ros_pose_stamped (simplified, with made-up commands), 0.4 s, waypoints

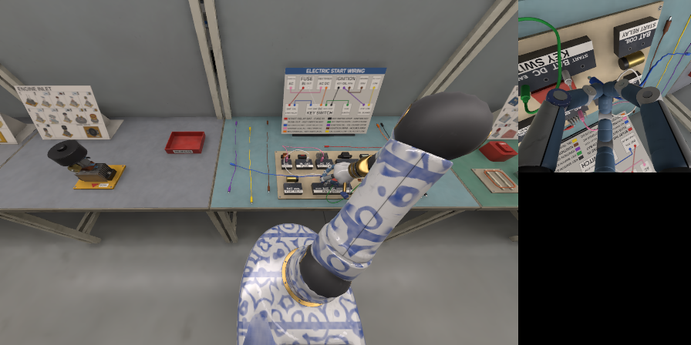R 432 -137 127, 34 40 -85, 53 67 52, 1, tips 0 -10 145, 10 0 143, -5 4 142. Base. Head 0 55. Camera 12 151 771, 57 0 -82, 0 -100 0
pose: {position: {x: 0.4317, y: -0.1371, z: 0.1274}, orientation: {x: 0.320, y: 0.908, z: 0.253, w: 0.098}}
gripper: {position: 0.0011}
thumb: {thumb_x: 0.0000, thumb_y: -0.0100, thumb_z: 0.1454}
index: {index_x: 0.0095, index_y: 0.0005, index_z: 0.1431}
middle: {middle_x: -0.0049, middle_y: 0.0038, middle_z: 0.1423}
base: {forward: 0.0000, left: 0.0000, turn_left: 0.000}
head: {pan: 0.000, tilt: 0.960}

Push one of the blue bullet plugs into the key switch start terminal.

pose: {position: {x: 0.4276, y: -0.1484, z: 0.1118}, orientation: {x: 0.331, y: 0.906, z: 0.246, w: 0.093}}
gripper: {position: 0.0000}
thumb: {thumb_x: 0.0000, thumb_y: -0.0062, thumb_z: 0.1435}
index: {index_x: -0.0023, index_y: -0.0036, index_z: 0.1352}
middle: {middle_x: 0.0041, middle_y: 0.0016, middle_z: 0.1373}
